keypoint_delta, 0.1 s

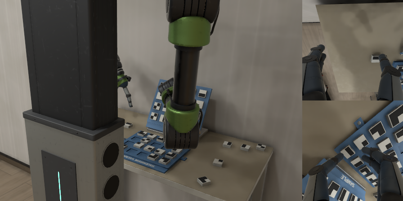R 148 563 1184, -1 100 0, -91 -1 -42, 43, tips 0 -30 145, 12 30 146, -12 29 147. L -152 534 1551, 0 100 -1, 78 0 -63, 126, tips 0 75 145, 12 -74 147, -12 -74 147. Base. Camera 632, 1 32 95, 100 -3 0

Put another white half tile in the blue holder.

R579500509513499481493500517t500500500i500500500m500500500 L500500500 B500500500
